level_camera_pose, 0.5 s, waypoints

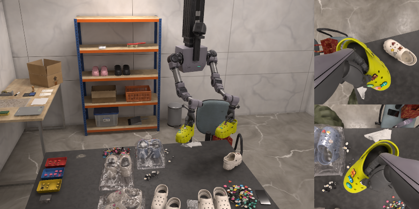R 267 1163 2260, -43 55 -72, 28 84 47, 0, tips 15 39 123, 21 55 125, 5 54 125, -12 43 55, -28 40 51. L 656 1163 2351, -65 61 -45, -52 -79 -32, 0, tips 15 -37 123, 21 -52 124, 5 -52 126, -12 -43 55, -28 -41 51. Base. Camera 1478, 1 39 92, 100 -1 0
R567791815457555428528584547000t500500500i500500500m500500500r500500500l500500500 L664791838435561455448421468000t500500500i500500500m500500500r500500500l500500500 B500500500

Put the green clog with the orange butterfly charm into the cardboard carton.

R567779815t503524490i499484493m500487493l500499500 L664779838435561455448421468000t502479492i499518490m500512493
